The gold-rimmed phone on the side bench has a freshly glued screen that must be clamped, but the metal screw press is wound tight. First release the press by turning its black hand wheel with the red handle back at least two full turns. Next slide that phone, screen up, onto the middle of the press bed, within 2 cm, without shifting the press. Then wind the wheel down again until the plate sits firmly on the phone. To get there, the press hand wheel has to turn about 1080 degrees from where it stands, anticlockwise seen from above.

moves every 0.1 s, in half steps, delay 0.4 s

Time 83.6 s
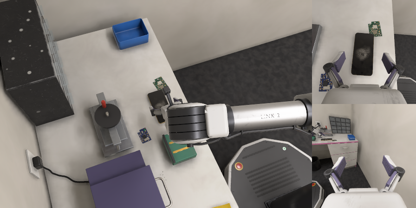C562 R708709516401507512510482598096e764641463 L512768391472571565592500539096e522659321

hold
L506510487497502500500
L509524474496504499496
L512532466494504498500
L512534466494504498494
L511530470
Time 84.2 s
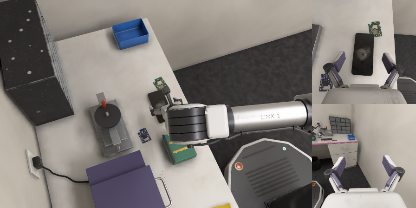C562 R708709516401507512510482598096e764641463 L512768391472571565592500539096e522659321

L507526475496502499500
L504514485
hold
hold
L503496500500500500468
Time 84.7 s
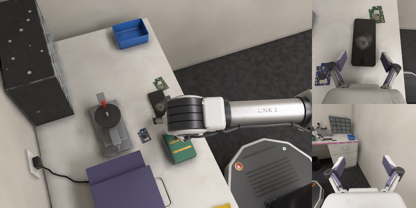C562 R708709516401507512510482598096e764641463 L515777383476574563593500536090e521661328

hold
L501498498
hold
hold
hold
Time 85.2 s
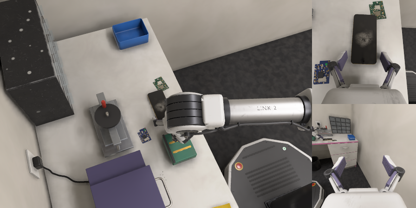C562 R708709516401507512510482598096e764641463 L515777383476574563593500536071e521661329

L495478506
L489462514500496500500
L483460515500482500500
L479472504503468500500
L477482497502462501500
L474490494502460501500
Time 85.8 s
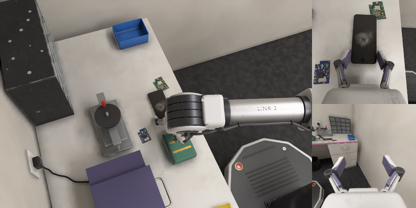C562 R708709516401507512510482598096e764641463 L514775383476575562593500537071e521660322

L475494493502460501500
L474496491500458500500
L475496490499458502500
L476494491499460502500
L475494493500460503500
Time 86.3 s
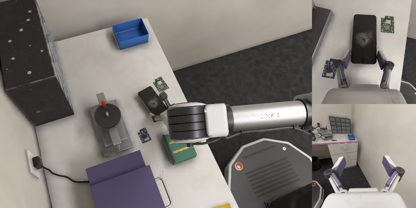C562 R708709516401507512510482598096e764641463 L508771384459575553579500561071e521658326

L475494493502460501500
L479496494502468501500
L487496494499476502500
L495496496499488502500
L498496499
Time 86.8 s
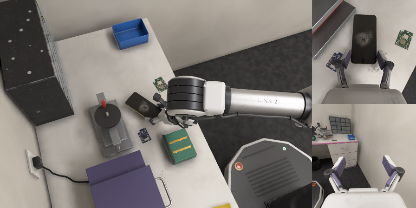C562 R708709516401507512510482598096e765641463 L503770382445575537556500583071e521655339

hold
L501498498502500501500
hold
hold
hold
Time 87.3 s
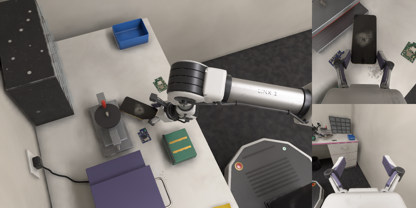C562 R708709516401507512510482598096e765641463 L499770381439575526540500592071e522654347

L482498488
L461500476
L444502467
L441502465
L441502465
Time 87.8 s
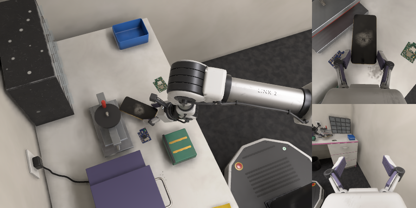C562 R708709516401507512510482598096e765641463 L498770381439574527540500592071e522654346

L447502470
L464506478
L482510488499498502510
L495506493
hold
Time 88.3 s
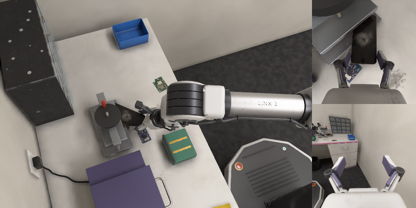C562 R708709516401507512510482598096e765641463 L484772373439575527540500592071e521657333

hold
L501498498
hold
hold
hold
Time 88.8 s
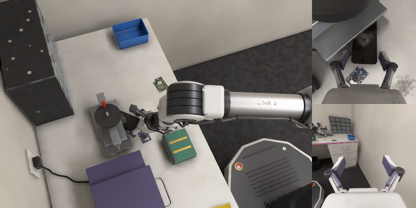C562 R708709516401507512510482598096e764641463 L481774371439575526539500592081e521658335

hold
L514480501
L529466508500500503477
L537468528501500508500
L535478546500500516460
L535490562496500520472
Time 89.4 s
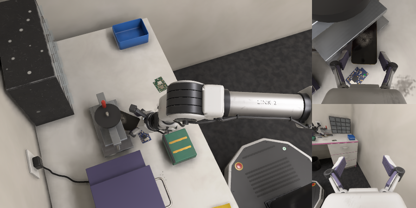C562 R708709516401507512510482598096e765641463 L481774372439574526539501592081e521658333

L532496562496500520478
L526510544495502516500
L518522520494504513493
L507524488
L499518466500500503500
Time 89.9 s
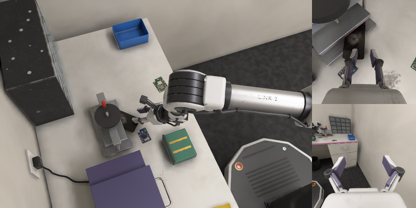C562 R708709516401507512510482598096e764641463 L488768380432569526539505592034e522655346

L495506452503496500500
L496502448504496498500
L495498447504496498500
L489498447504496498500
L484496453506496499500
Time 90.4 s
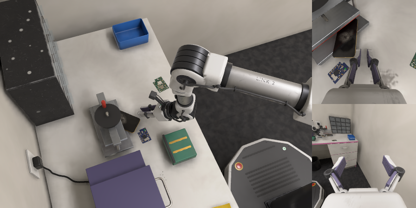C562 R708709516401507512510482598096e765641463 L492773382426563525540511591016e525661361

L478496461506496499500
L473498470504498498500
L469498475504498498500
L468498479
L468496482503498500500
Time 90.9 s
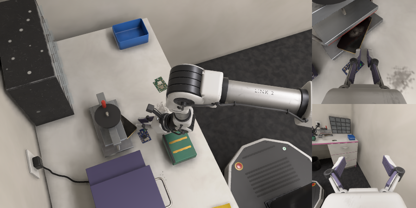C562 R708709516401507512510482598096e765641463 L489773370426563525536507593016e521661345

L470496483503496500500
L475496487
L485498490
hold
hold
